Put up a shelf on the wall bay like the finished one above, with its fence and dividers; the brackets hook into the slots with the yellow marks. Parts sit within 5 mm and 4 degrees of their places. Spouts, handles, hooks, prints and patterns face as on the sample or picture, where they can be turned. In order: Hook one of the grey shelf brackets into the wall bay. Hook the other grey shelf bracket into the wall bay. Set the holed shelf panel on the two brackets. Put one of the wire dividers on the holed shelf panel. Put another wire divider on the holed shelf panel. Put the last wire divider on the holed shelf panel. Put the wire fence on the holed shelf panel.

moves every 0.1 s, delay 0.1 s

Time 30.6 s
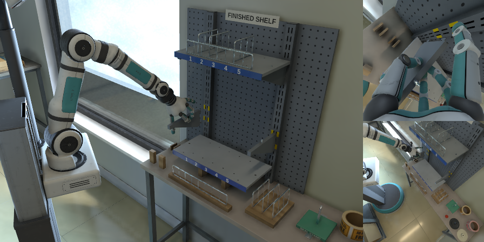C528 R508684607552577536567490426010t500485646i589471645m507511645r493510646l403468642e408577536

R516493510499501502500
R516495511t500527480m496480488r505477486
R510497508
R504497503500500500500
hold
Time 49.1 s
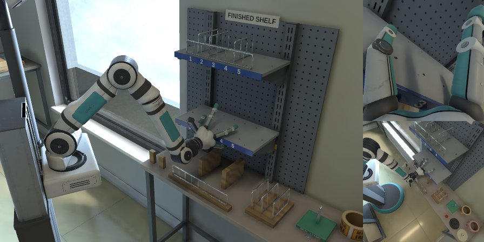C528 R542679572569490572572525435158t500410646i610464632m553573646r447572647l388464629e447597523

R482498483498500504500t500512500m494492500r506492500
R477497478498500506500t500509500m494492500r506492500
R475498475497500507500t500506500m494492500r506491500
R474498474496500507500t500504500m494492500r506491500
R477498477497500507500t500504500m493491500r506491500
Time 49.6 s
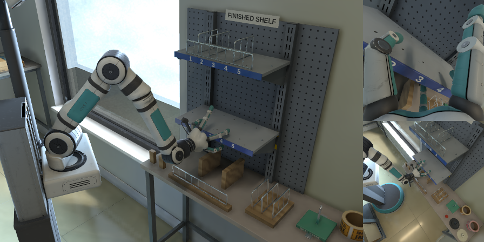C528 R531679560569501572569529433133t500426647i610464632m544561647r456561647l388464629e437588517

R482498482498500506500t500505500m493491500r507491500
R485501482495500505500t500506500m493491500r507491500
R484504478492499505500t500507500m493491500r507491500
R485507475489498505500t500508500m493491500r507491500
R490510475487498504500t500508500m493490500r507491500
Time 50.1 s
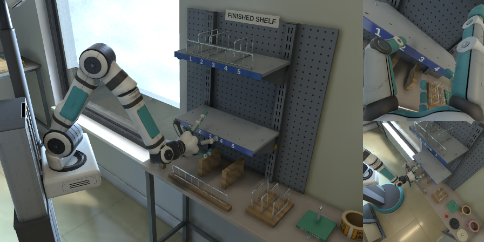C528 R522681549568516571566528431105t500435647i610464632m534547647r466547647l388464629e427582512

R494512477485498504500t500508500m493490500r507491500
R497513479485498504500t500508500m493490497r507491497
R499512480485497504500t500509500m493490493r507490493
R501512481485497503500t500510500m493491490r507490490
R502512481485498503500t500510499m494491489r506491489
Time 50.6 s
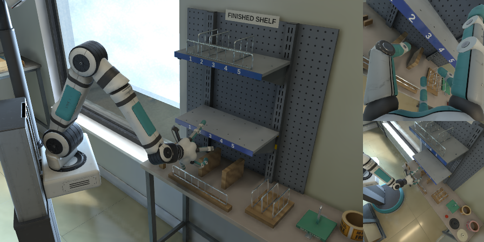C528 R520688536563540567568513428072t500448647i610464632m523532642r476533642l388464629e423581510

R504512482485498503500t500511495m494492492r506492492
R505511483485498503500t500511491m494492496r506492496
R507510484485498503500t500511488m494492498r506492498
R508510486485499504500t500510490m497495499r504495499
R510511487485499504500t500510495m497495500r503495500
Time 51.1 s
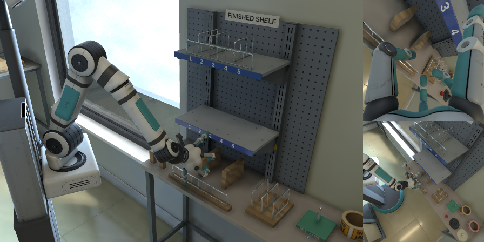C528 R523696526558561554571495430039t500466636i610464632m514520633r485520633l388464629e423581510

R512510489485499503500t500508498m498497500r502497500
R513510491484500502500t500507500
R515510494484500502500t500505500
R518510496485501502500t500505500
R521510498485502501500t500503498m498498498r502498498l501500501
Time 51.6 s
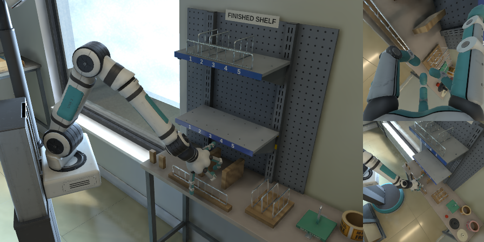C528 R531703521554577534572478434026t500477633i610464632m512516633r488516633l388464629e427583513

R523511501485503500500t500501500m499500500r501500500l500499500
R525511504485504498500t500501500i504499496m500500501
R527511505485504496500m501501501r499501501
R529511506486503494500
R530510507488503492500
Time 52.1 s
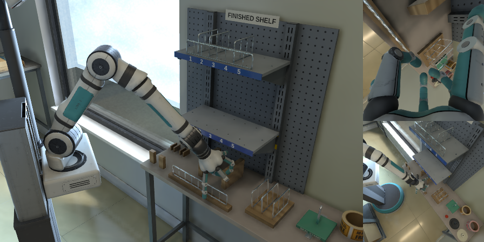C528 R546710522559581508567457439024t500480632i610464632m512516633r489516633l388463629e438589519

R529509506490502490500
R528508506492501489500
R527507505493499489500
R529508505494498488500
R532510504495497487500
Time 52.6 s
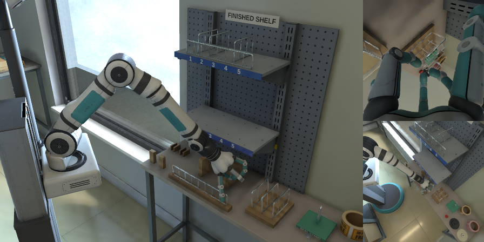C528 R563714525573568495556436448024t500480632i610464632m512516633r488516633l388463629e449598524

R531512503496496489500
R527513500497497492500
R518510498499498496500
R510506498
R505503498
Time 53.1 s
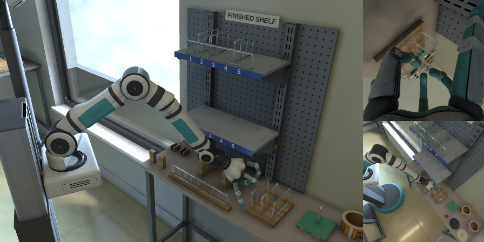C528 R578721527582556496548426454024t500480632i610464632m512516633r488516633l388463629e458609525

R503503499
hold
hold
hold
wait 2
R504504501
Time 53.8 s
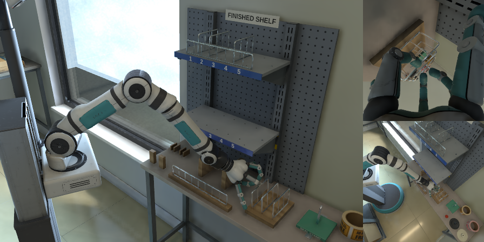C528 R579722527582556496548426453024t500480632i610464632m512516633r488516633l388463629e459611524

R509508502
R510510501
R509506500t500502500i503499497m499498500r501499500
R505503499t500505500m497496500r503496500
R502501499m497496500
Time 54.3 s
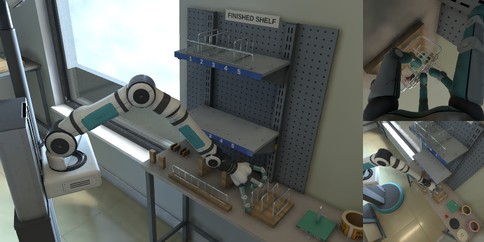C528 R584726527582556496548426453021t500482632i610464632m511515633r489515633l388463629e463616525

Rt500505500m497496500r503496500
Rt500505500m497496500r503496500
Rt500505500m497496500r503496500
Rt500505500m497496500r503496500
Rt500505500m497495499r503495499
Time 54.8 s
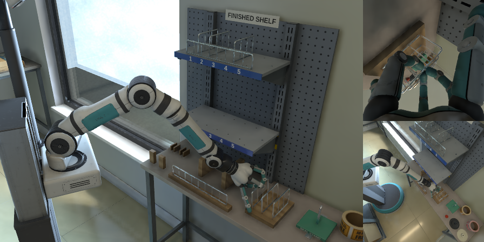C528 R584726527582556496548426453006t500490633i610464631m507509633r493510633l388463629e463616525

Rt500505500m496495499r504495499
Rt500501500m499499499r502498499
Rt500502497i502499498m498498497r502498497l501501501
Rt500504495i499500501m496496495r503496495l505502505
Rt500506495i495502504m495495495r504496495l506502505
Ri493502506l506502505
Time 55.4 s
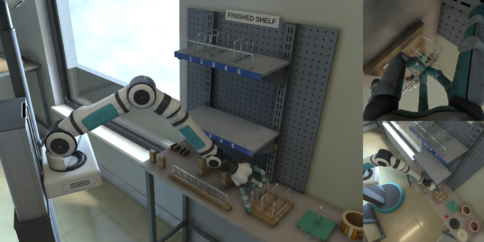C528 R584726527582556496548426453003t500491632i610464632m507508633r493508633l390464631e463616525

Ri493502505l506502505
R499497500i494502505l506502505
R499490500i495502504l506502504
R499483499i494502504l506502504
R498482498499500499500i498501501l505502503
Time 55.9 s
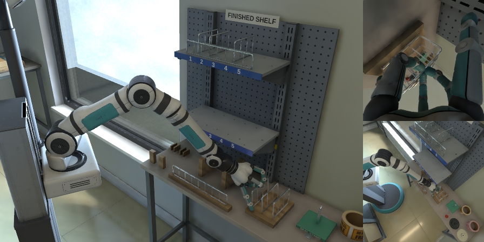C528 R584724527582556496548426453003t500492632i601467639m506508633r493507633l399467639e461614525

R495486497497500499500l506502504
R488490493493499498500i498501501l506502503
R480490487490499496500i496501502l505502503
R472487483486498495500i495502503
R468481481484497494500i496501502l503501501
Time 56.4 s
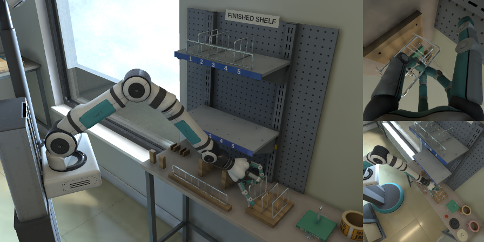C528 R578717523585551491545418464003t500492632i596469642m506508633r493507633l407470644e456607524

R465474481485496494500i496501502
R463469483486496495500
R464465486487496496500i497501501l502500501
R466462489490497497500
R468459492492497497500i498501501r505497496
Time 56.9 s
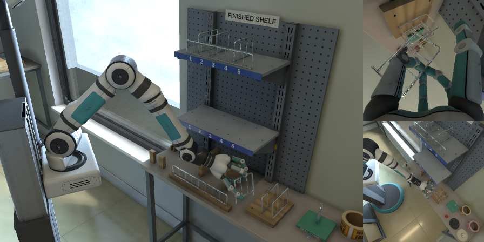C528 R559701513591539485538408491003t500492632i591470644m506508633r493507633l410471645e441591521

R470457495494497497500
R474454498497498498500
R478452501499499498500
R485451505501500498500
R492451510503501498500
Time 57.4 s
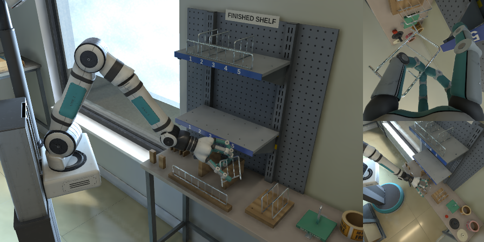C528 R545676512593534486534406499003t500492632i589471645m506508633r493508633l411471645e416578520

R501452516505501498500
R508454521507501498500
R514459528509501498500
R518464533510501498500
R520471537509501498500
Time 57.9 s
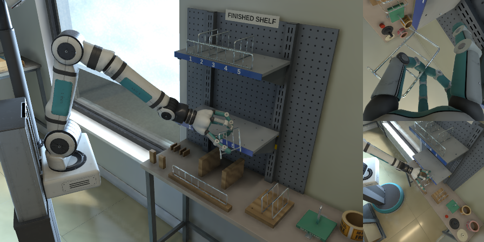C528 R548651524594532488531406486003t500492632i589471645m506508633r493508633l411471645e405574522

R521477540509500499500
R521485543509500500500t500504497m495495495r506498497
R519491545508501501500
R517500547508501502500
R514507547507501503500
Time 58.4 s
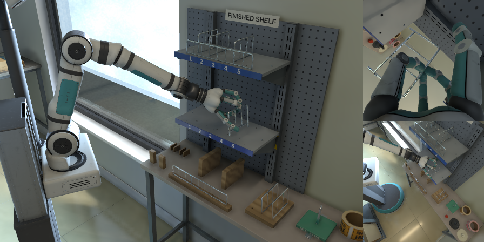C528 R559643548594535492531410470003t500492632i589471645m506508633r493508633l411471645e414577528

R510514543505502505500
R506517537503502506500
R503516525502501504500
R501512512501500502500
R499508503
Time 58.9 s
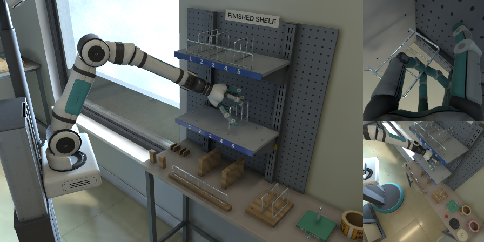C528 R563652569590543492537415463003t500492632i589471645m506508633r493508633l411471645e422582536

R499504500
hold
R499500498
hold
hold
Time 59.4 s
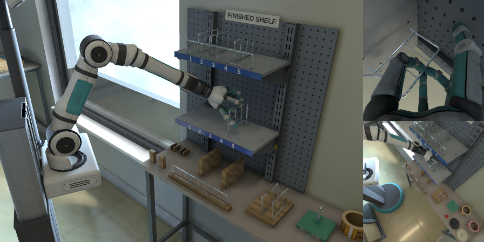C528 R563654569590543492538415463003t500492632i589471645m506508633r493508633l411471645e423582536

hold
R499499499500501501500
hold
R499500499501499499500
R498502499502498497500
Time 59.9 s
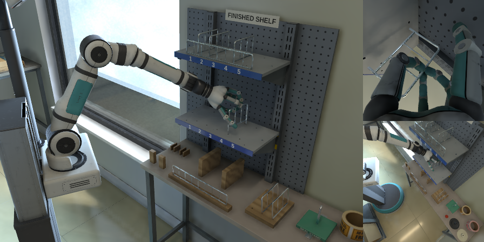C528 R563654569590543492538415463003t500492632i589471645m506508633r493508633l411471645e423582536

R497502500503498497500m495494494
R496502501503498497500
R496502500503498497500
R497503500502499498500
R498503500
